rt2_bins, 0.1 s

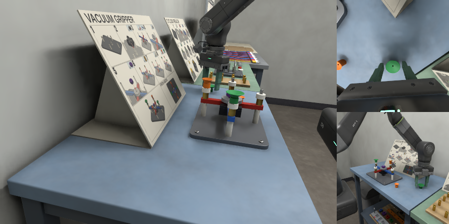R 539 -215 25, 0 0 -100, 84 -54 0, 51. Camera 426 703 257, 27 -89 -36, -95 -31 5

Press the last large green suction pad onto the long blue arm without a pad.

0 128 128 128 128 128 128 178
